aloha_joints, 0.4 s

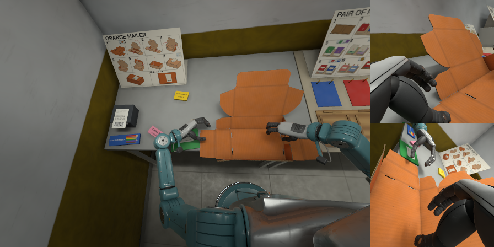R joints 32 23 -41 130 41 -80 -1, 386 -20 926, 11 12 -99, 46 87 16, 50, tips 15 15 124, 21 80 125, 4 79 125. L joints 2 31 17 97 96 -74 -26, 418 281 880, -5 -75 -66, -90 32 -29, 51, tips 15 -14 125, 21 -80 125, 4 -81 125. Torso joints 305. Base. Camera 149 251 1648, 37 16 -91, 5 -99 -15
[0.037, 0.534, 0.293, 1.691, 1.682, -1.287, -0.449, 0.53, 0.015, -0.014, 0.125, 0.021, -0.080, 0.125, 0.004, -0.081, 0.125, 0.556, 0.410, -0.709, 2.262, 0.709, -1.398, -0.018, 0.52, 0.015, 0.015, 0.124, 0.021, 0.080, 0.125, 0.004, 0.079, 0.125, 0.305, 0.000, 0.000, 0.000]

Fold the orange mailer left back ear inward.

[0.206, 0.487, 0.225, 1.428, 1.677, -1.230, -0.301, 0.52, 0.015, -0.014, 0.125, 0.021, -0.080, 0.125, 0.004, -0.079, 0.125, 0.630, 0.322, -0.911, 2.017, 0.585, -1.281, -0.235, 0.52, 0.015, 0.014, 0.124, 0.021, 0.080, 0.125, 0.004, 0.079, 0.125, 0.305, 0.000, 0.000, 0.000]
